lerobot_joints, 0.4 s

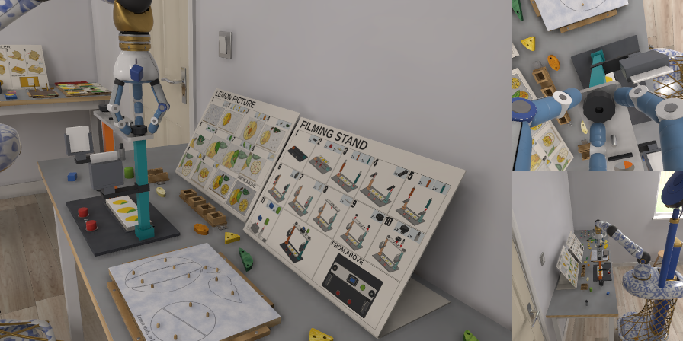R joints 19 51 -58 70 42 79 154, 426 -424 263, 0 -1 -100, -68 73 -1, 40, tips 0 -28 147, 24 14 147, -24 14 147. Torso joints 589. Base. Camera 167 -1270 476, 51 79 -33, 85 -53 4
{"j1.pos": 19.3, "j2.pos": 51.1, "j3.pos": -57.5, "j4.pos": 70.1, "j5.pos": 41.7, "j6.pos": 79.3, "j7.pos": 153.7, "grip.pos": 28, "thumb_x.pos": 0.0, "thumb_y.pos": -27.5, "thumb_z.pos": 146.6, "index_x.pos": 24.4, "index_y.pos": 13.6, "index_z.pos": 146.9, "middle_x.pos": -24.3, "middle_y.pos": 14.2, "middle_z.pos": 146.9, "t1.pos": 589.2, "forward.pos": 0.0, "left.pos": 0.0, "turn_left.pos": 0.0}

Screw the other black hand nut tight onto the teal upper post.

{"j1.pos": 23.6, "j2.pos": 46.7, "j3.pos": -47.1, "j4.pos": 70.2, "j5.pos": 33.2, "j6.pos": 75.9, "j7.pos": 106.3, "grip.pos": 28, "thumb_x.pos": 0.0, "thumb_y.pos": -27.7, "thumb_z.pos": 146.6, "index_x.pos": 24.9, "index_y.pos": 13.4, "index_z.pos": 146.8, "middle_x.pos": -24.4, "middle_y.pos": 14.2, "middle_z.pos": 146.9, "t1.pos": 589.2, "forward.pos": -0.1, "left.pos": 0.0, "turn_left.pos": 0.0}
